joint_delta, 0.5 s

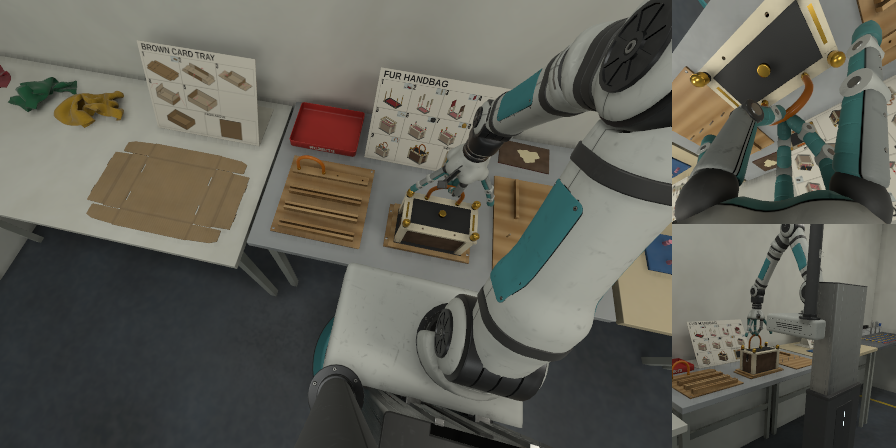R joints 1 23 126 0 31 -2, 481 -5 218, 1 0 -100, 100 2 1, 6, tips 0 -10 145, 100 -32 140, 6 10 146, -6 9 146, -99 -32 139. Torso joints 874. Base. Camera -1 201 938, 38 9 -92, 24 -97 0

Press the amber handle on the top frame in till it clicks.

R500517498500485500511t500528478i500500501m484477480r515478481l510503506
